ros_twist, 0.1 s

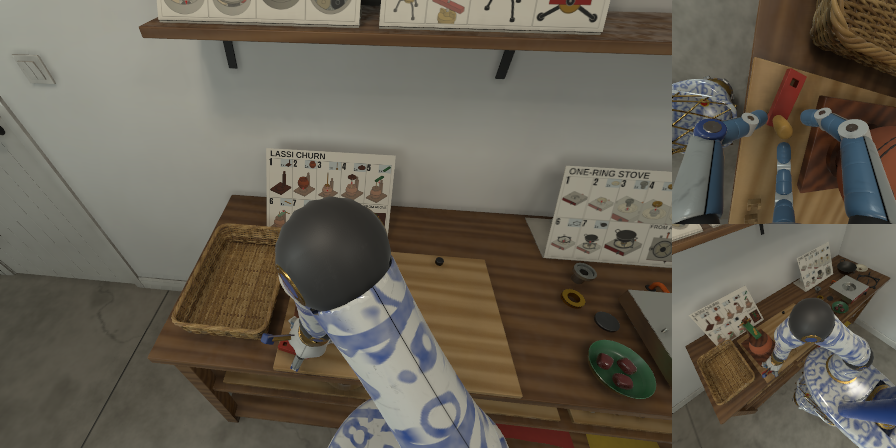R 342 265 69, 22 21 -95, 94 -30 15, 44, tips 0 -30 146, 26 15 147, -26 15 146. Base. Camera 21 159 826, 70 7 -71, 9 -100 0

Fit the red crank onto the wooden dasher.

twist: {linear: {x: -0.003, y: 0.007, z: -0.006}, angular: {x: 0.00, y: 0.00, z: 0.00}}
gripper: {position: 0.044}
thumb: {thumb_x: 0.000, thumb_y: 0.000, thumb_z: 0.000}
index: {index_x: 0.000, index_y: 0.000, index_z: 0.000}
middle: {middle_x: 0.000, middle_y: 0.000, middle_z: 0.000}
cmd_vel: {linear: {x: 0.000, y: 0.000}, angular: {z: 0.00}}
